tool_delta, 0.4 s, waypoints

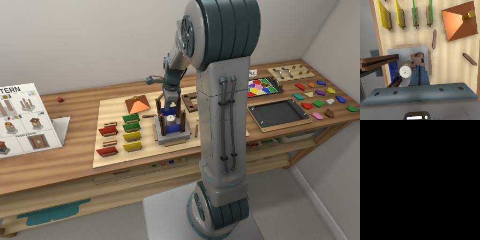R -61 550 510, -19 98 -5, -23 0 97, 3. Camera 682, 0 78 62, 100 0 0

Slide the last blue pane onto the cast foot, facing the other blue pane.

R496500523500500500497
